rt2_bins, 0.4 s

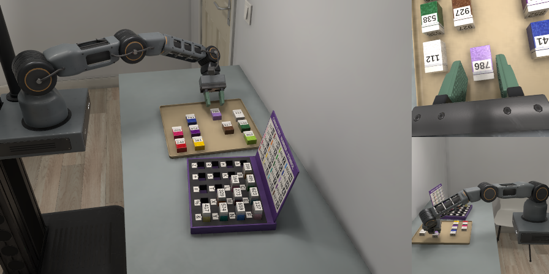R 655 90 56, 1 -73 -68, -100 -2 0, 44. Base. Camera 383 -1138 804, 15 79 -59, 98 -18 2

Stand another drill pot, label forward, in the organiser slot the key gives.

0 128 127 111 127 127 128 175 128 128 128
